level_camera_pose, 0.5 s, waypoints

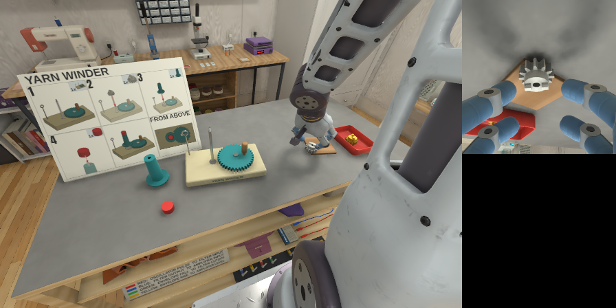R 266 381 475, 39 84 38, -70 0 71, 38, tips 18 -27 147, 18 27 147, -18 27 146, -18 -27 146. Camera 451, 0 69 72, 100 0 0
R566595369539584538430500571038t500500500i500500500m500500500r500500500

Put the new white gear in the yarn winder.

R571601372543584534439500579030t500506500i500495500m500495500r500505500
